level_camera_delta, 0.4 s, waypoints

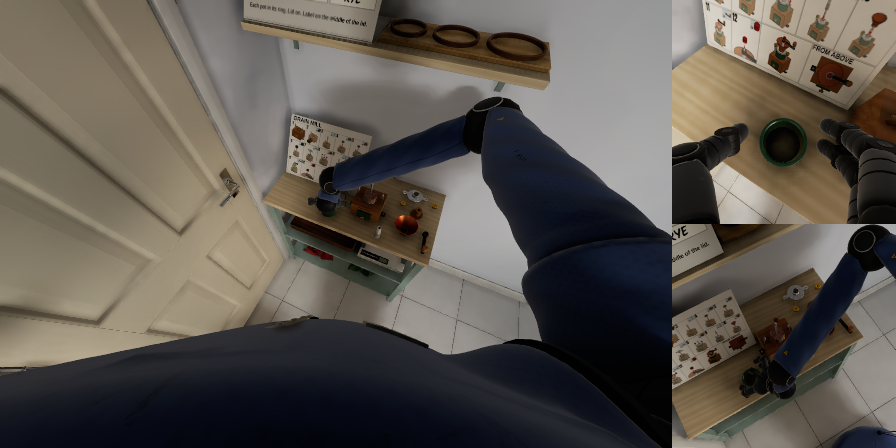R -40 841 634, -2 78 62, 100 0 4, 92, tips 0 -58 176, 15 57 178, -15 56 178. Base. Camera 930, 0 86 52, 100 0 0

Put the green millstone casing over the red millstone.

R501528501500500500501t500500500i500500500m500500500 B500500500
